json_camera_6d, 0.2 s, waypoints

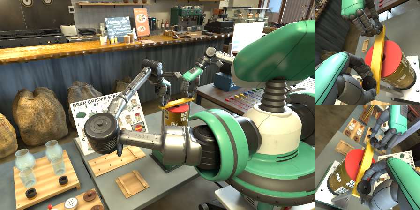R 165 -55 1052, -2 89 45, -90 18 -40, 22, tips 13 29 124, 25 66 125, 6 64 125, -10 43 56, -22 42 51. L 29 -13 966, -3 89 46, -41 41 -82, 24, tips 15 -28 124, 24 -65 125, 6 -67 125, -10 -40 62, -21 -40 56. Base. Camera 790, 1 -89 -45
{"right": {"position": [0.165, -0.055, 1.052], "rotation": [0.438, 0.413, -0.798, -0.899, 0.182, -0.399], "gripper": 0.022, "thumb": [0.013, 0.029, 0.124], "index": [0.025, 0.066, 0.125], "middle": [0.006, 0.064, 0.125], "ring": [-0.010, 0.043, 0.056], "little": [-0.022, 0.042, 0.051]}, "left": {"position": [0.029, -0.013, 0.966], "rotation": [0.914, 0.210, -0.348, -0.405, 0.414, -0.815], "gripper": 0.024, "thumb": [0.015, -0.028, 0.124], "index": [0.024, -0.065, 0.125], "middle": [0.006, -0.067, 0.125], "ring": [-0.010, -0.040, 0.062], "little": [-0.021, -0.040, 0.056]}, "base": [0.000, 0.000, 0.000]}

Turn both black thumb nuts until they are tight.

{"right": {"position": [0.164, -0.056, 1.051], "rotation": [0.199, 0.446, -0.872, -0.980, 0.072, -0.187], "gripper": 0.007, "thumb": [0.020, 0.058, 0.112], "index": [0.022, 0.052, 0.120], "middle": [0.006, 0.052, 0.119], "ring": [-0.010, 0.043, 0.056], "little": [-0.021, 0.041, 0.051]}, "left": {"position": [0.029, -0.014, 0.965], "rotation": [0.914, 0.210, -0.348, -0.405, 0.415, -0.814], "gripper": 0.008, "thumb": [0.017, -0.048, 0.118], "index": [0.023, -0.057, 0.123], "middle": [0.005, -0.057, 0.121], "ring": [-0.010, -0.040, 0.061], "little": [-0.021, -0.040, 0.054]}, "base": [0.000, 0.000, 0.000]}
